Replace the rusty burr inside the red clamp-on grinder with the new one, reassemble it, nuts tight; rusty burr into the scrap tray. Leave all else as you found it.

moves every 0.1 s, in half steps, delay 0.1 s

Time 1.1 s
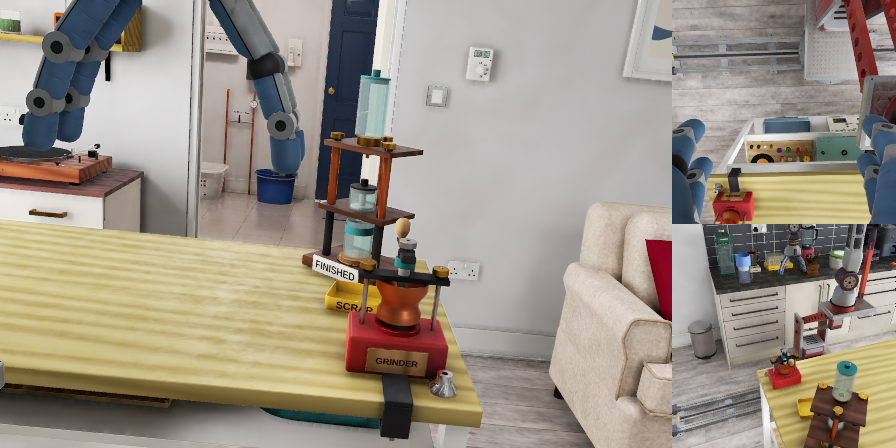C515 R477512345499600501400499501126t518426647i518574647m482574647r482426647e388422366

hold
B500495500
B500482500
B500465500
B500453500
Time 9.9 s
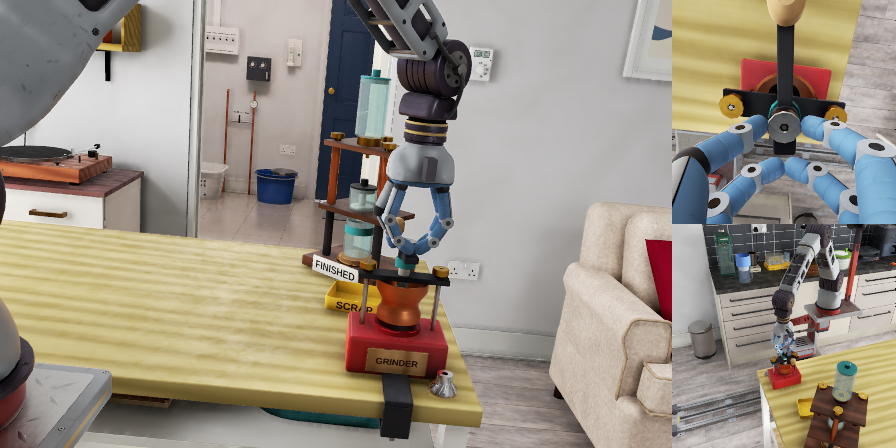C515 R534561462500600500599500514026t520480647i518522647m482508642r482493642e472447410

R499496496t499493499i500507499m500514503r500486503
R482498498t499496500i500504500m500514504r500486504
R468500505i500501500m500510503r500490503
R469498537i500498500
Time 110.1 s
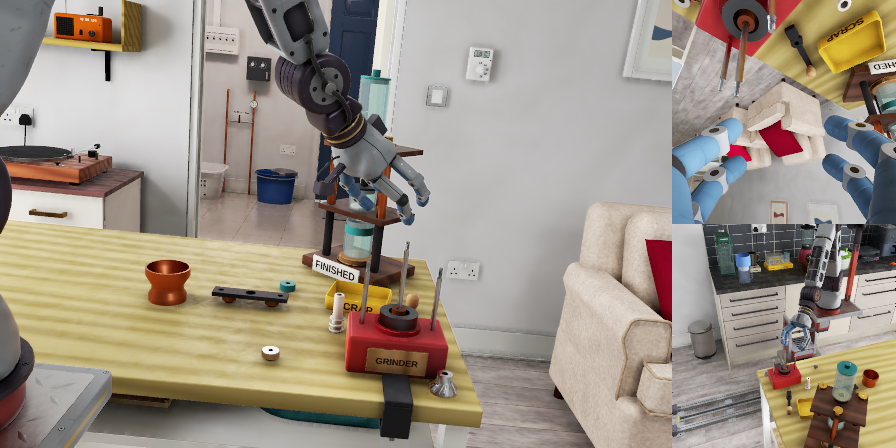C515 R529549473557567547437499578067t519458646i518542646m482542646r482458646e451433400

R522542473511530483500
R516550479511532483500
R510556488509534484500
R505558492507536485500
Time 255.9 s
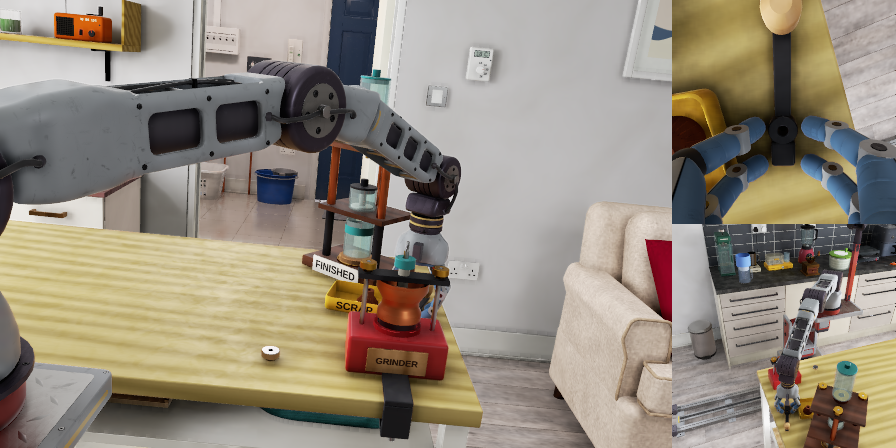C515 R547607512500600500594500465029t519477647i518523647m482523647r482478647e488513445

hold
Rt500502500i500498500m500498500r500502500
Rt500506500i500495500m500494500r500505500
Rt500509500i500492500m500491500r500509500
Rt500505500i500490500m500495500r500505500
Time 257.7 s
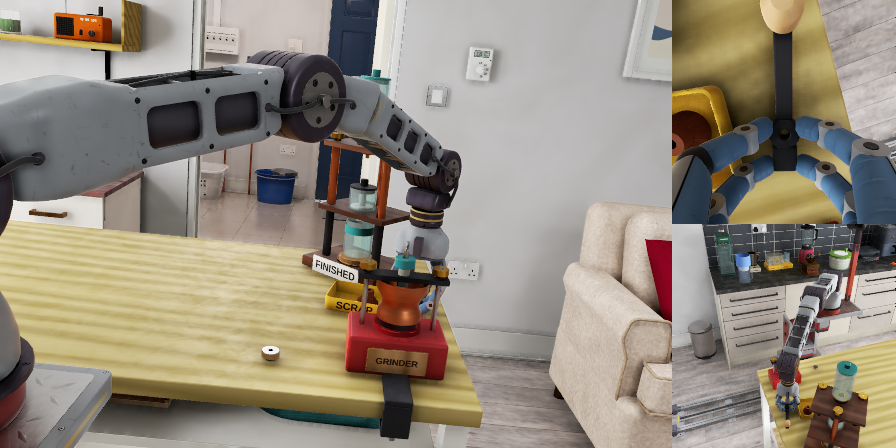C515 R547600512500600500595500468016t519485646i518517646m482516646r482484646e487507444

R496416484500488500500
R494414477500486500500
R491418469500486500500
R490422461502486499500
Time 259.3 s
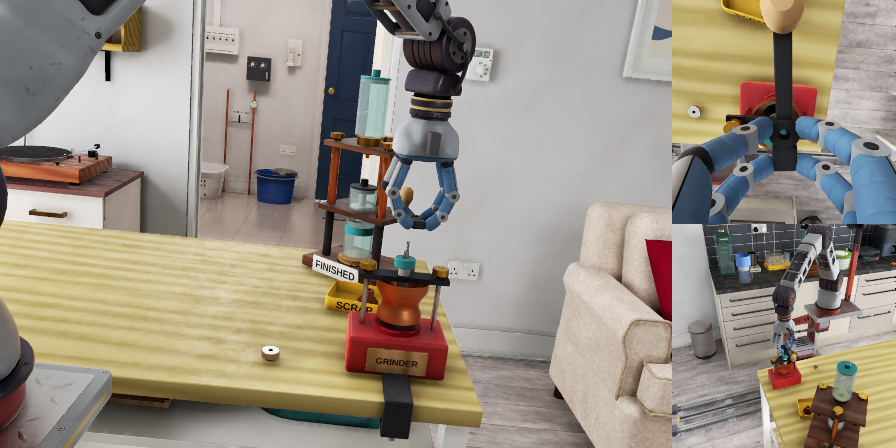C515 R536552469500600502599500510016t519485646i518517646m482516646r482484646e472449413

R491504469500488500500
R495520481500490500500
R498526488501490502500
R499524496
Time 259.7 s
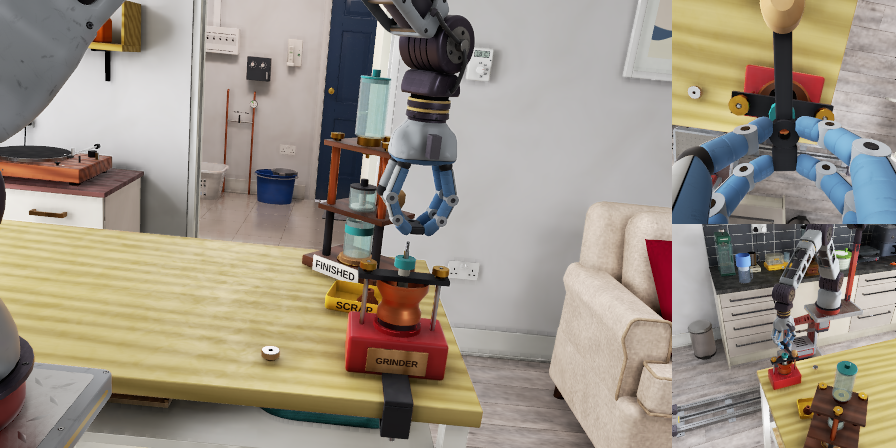C515 R534555463500600502598500519016t519485646i518517646m482516646r482484646e470446409

R500512500500498500500
hold
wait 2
R500500500
R499502498
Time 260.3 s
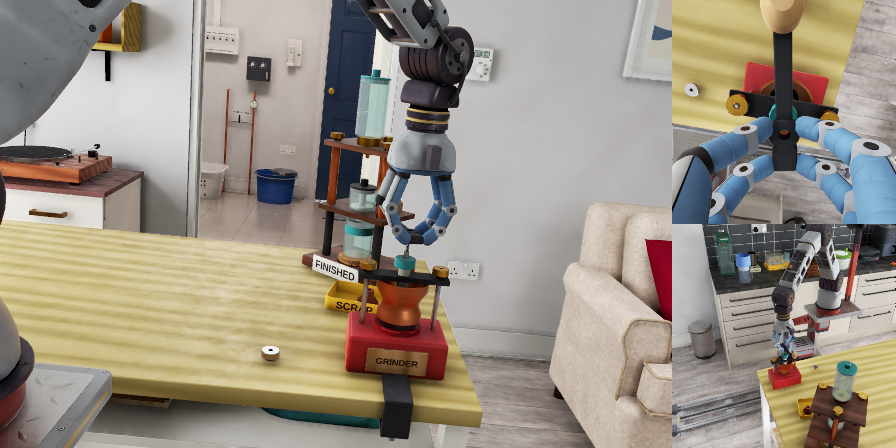C515 R534556463500600502598500520016t519485646i518517646m482516646r482484646e471446409

R499506498
R499508498
R500510500
R500510500
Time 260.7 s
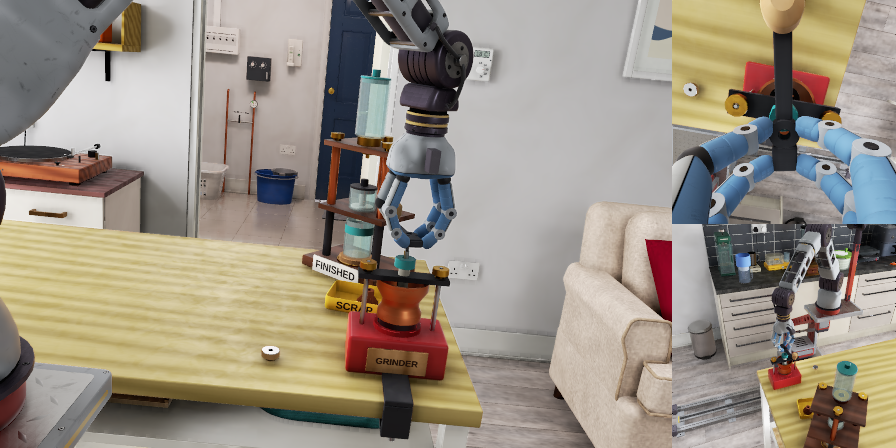C515 R534558463500600502598500520016t519485646i518517646m482516646r482484646e471447410

R500510500
R500510500
R500510500
R500510500
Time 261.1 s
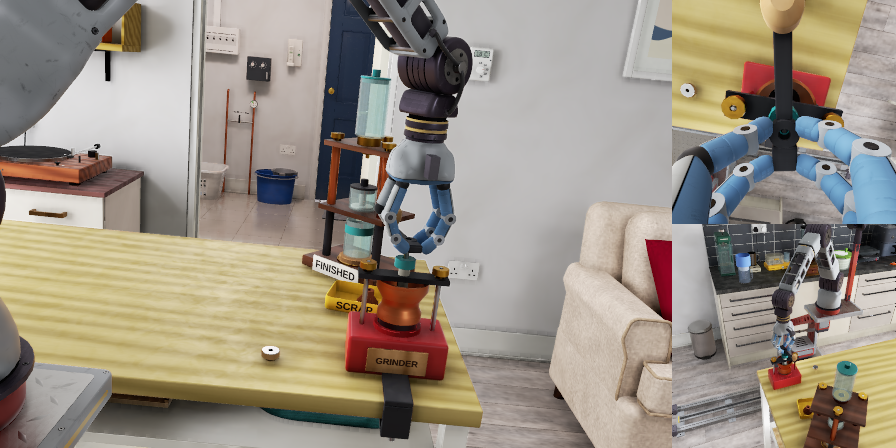C515 R534560463500600502598500520016t519485646i518517646m482516646r482484646e472447410

R500510500
R500510500
R500510500
R499512498
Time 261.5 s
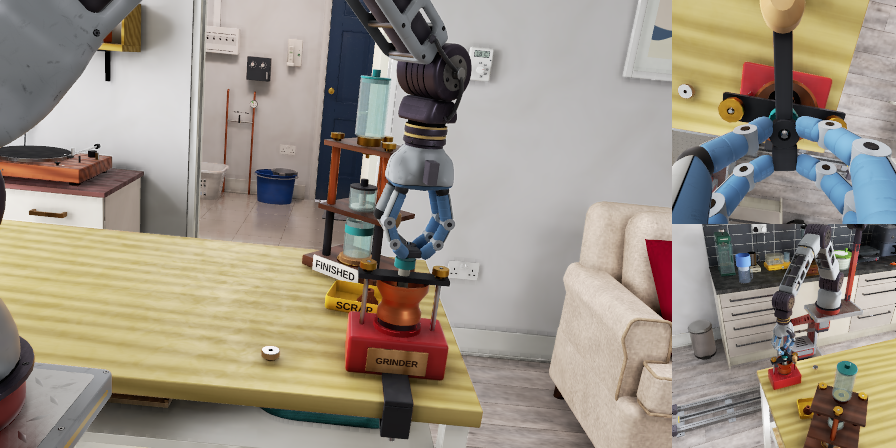C515 R534562463500600502598500520016t519485646i518517646m482516646r482484646e472448411

R499512498
R499510498
R499508498
hold
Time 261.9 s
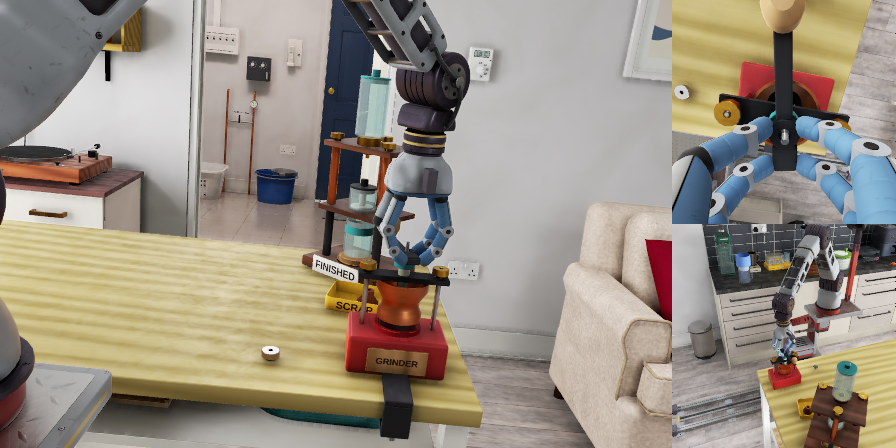C515 R534565463500600502598500520016t519485646i518517646m482516646r482484646e473449411

hold
R499500498t499512495i501480491m501480491r501519492
Rt500505498i500492497m500492497r500507497
Rt500499500i500500501m500500501r500500501
Ri500501500m500501500r500499500
hold
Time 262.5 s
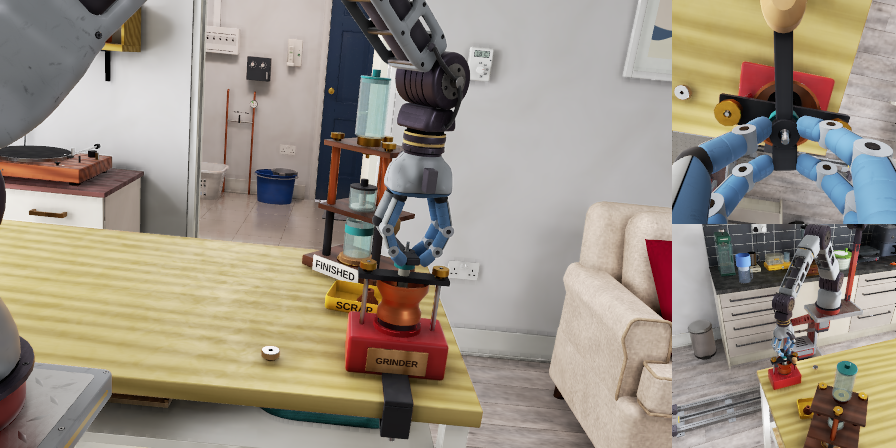C515 R534564463500600502598500520020t519483646i518519647m482518647r482483647e473449411

Rt500499499i500500499m500500499r500500499
Rt500498500i500502500m500502500r500498500
Rt500493500i500506500m500506500r500493500
Rt500493501i500507500m500507500r500492500
R500494500t500497500i500504500m500503500r500496500
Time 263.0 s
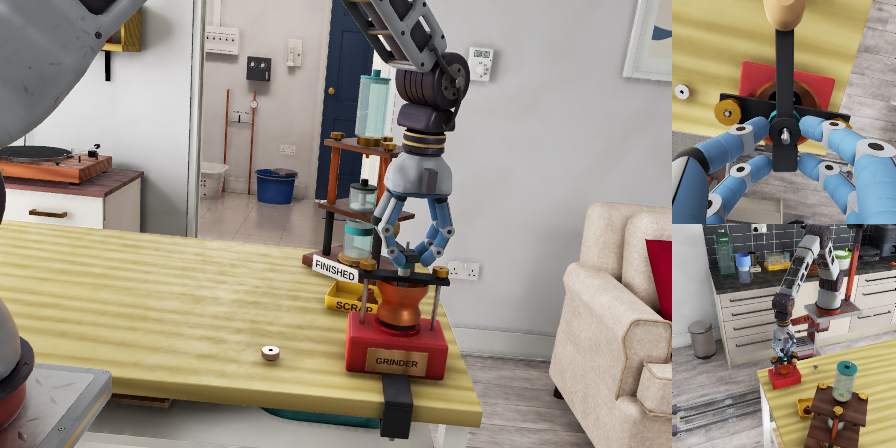C515 R534565463499600502598500520025t519481646i518521646m482520647r482481646e473449411

R501480502t500497500i500503500m500503500r500497500
R500464500i500501500m500501500
R496452499500502500500i500500501
R488450496500504500500i500499500
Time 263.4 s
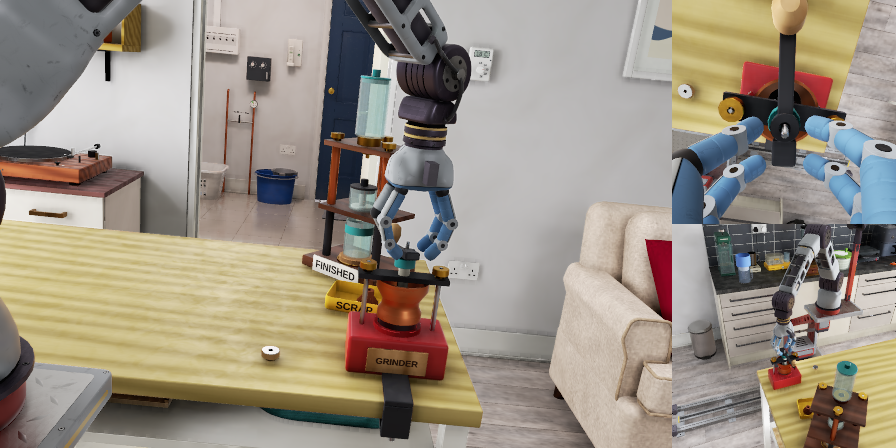C515 R534560463500600502598500520035t519475646i518526646m482525647r482475646e471446409

R477460495498504501500i500499500
R466476495498506501500
R453494494500506500500
R439510490500506500500
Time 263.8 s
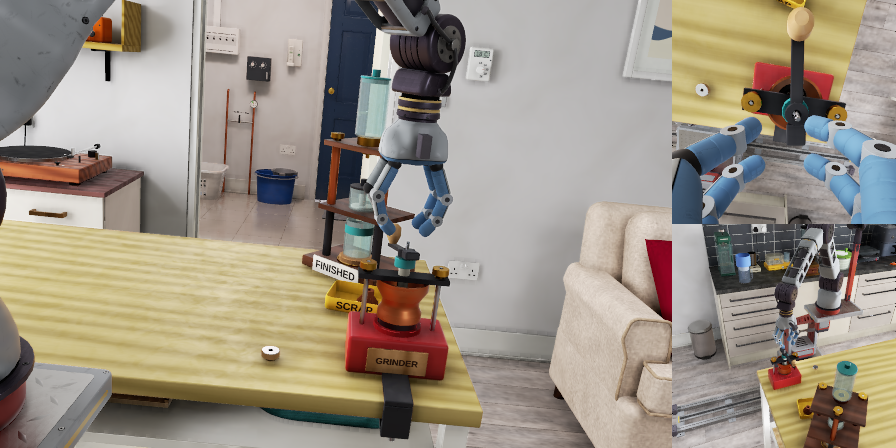C515 R530553462500600502599500517035t519474646i518525647m482525647r482475646e467443407

R423526487500506500500
R412538487498506501500
R409546484498506501500
R410554486500506500500
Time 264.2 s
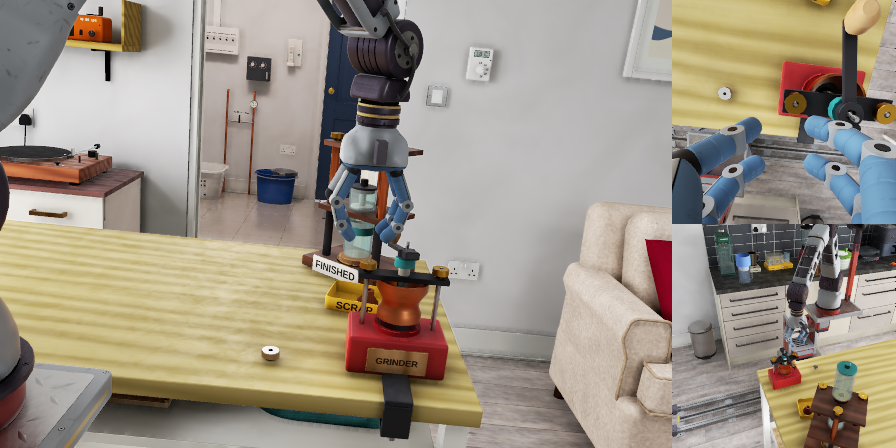C515 R512558460500600501599500512035t519474646i518525647m482525647r482475646e457437405

R414564486500508500500
R421572488500508500500
R431582491499506503500
R442588491499506503500
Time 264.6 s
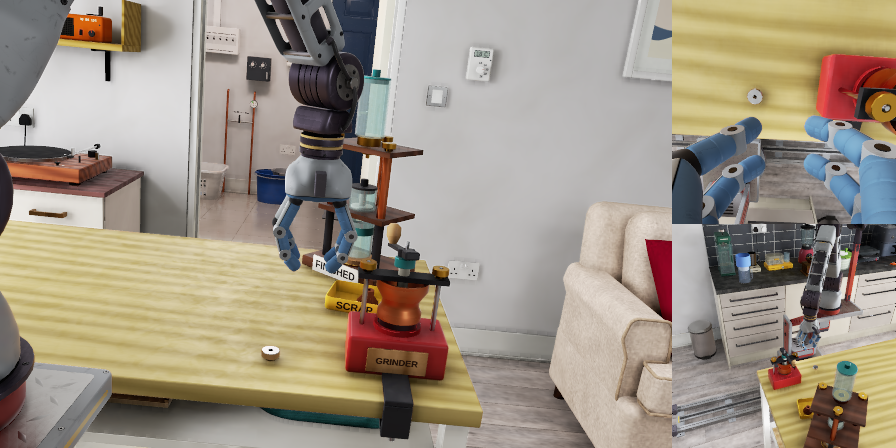C515 R495572457501600501600499507035t519474646i518525647m482525647r482475646e454438409

R457592494500506500500
R471584496500506500500
R482574498500506500500
R491564499500506500500
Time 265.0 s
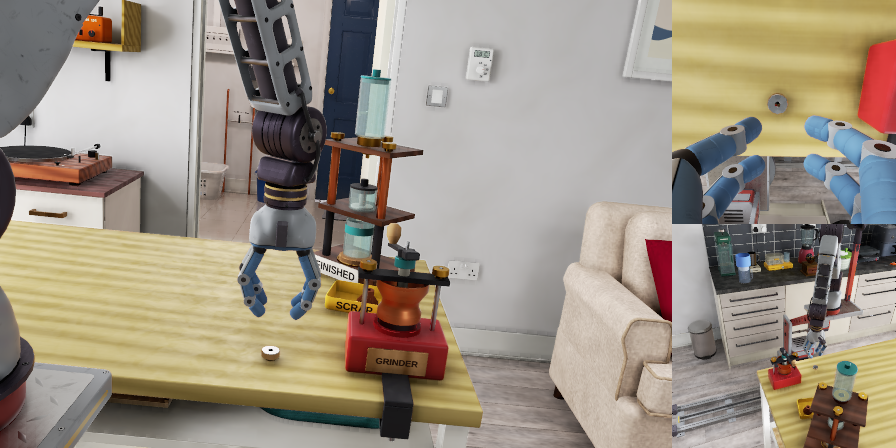C515 R486590455500600500600500503035t519474646i518525647m482525647r482475646e458445419

R497550499500504500500
R500536500500504500500
R500520500
R500510500
